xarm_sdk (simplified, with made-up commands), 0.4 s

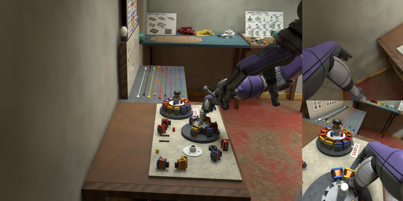R 408 -379 75, 36 -4 -93, -9 -100 1, 12, tips 15 27 124, 15 64 125, 7 45 63, -10 43 56. L 420 242 415, 0 0 -100, -100 0 0, 96, tips 15 12 123, 21 -106 124, 4 -106 125, -13 -107 122. Base. Camera 645 870 684, 0 -92 -39, -100 0 1
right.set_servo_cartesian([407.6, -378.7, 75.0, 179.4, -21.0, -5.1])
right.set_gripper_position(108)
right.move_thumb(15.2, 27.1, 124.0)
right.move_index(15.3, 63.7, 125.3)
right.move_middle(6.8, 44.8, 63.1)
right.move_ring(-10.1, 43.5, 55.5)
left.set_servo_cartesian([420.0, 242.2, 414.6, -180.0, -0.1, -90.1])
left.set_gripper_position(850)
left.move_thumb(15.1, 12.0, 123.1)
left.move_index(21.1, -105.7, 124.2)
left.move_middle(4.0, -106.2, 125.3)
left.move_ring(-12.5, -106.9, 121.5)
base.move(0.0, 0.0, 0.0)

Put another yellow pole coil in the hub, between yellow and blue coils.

right.set_servo_cartesian([407.6, -378.7, 73.9, 179.3, -21.0, -5.1])
right.set_gripper_position(112)
right.move_thumb(15.3, 26.1, 124.0)
right.move_index(15.3, 64.7, 125.3)
right.move_middle(6.8, 44.9, 63.1)
right.move_ring(-10.0, 43.5, 55.6)
left.set_servo_cartesian([420.1, 242.2, 414.5, -180.0, -0.1, -90.1])
base.move(0.0, -0.1, 0.0)
